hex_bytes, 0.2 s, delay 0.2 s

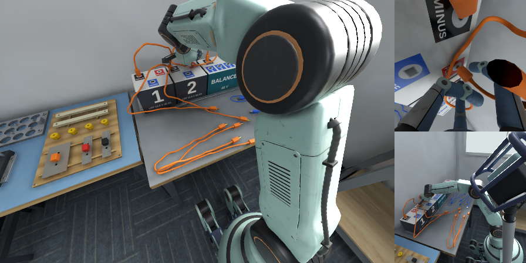R -29 301 629, 13 70 71, 12 -72 68, 39, tips 0 29 102, 23 13 147, -23 13 146. Base. Camera 448, 0 81 59, 100 0 0

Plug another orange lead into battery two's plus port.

8068647B49587E0808BAE800800800800800800800800800800800800
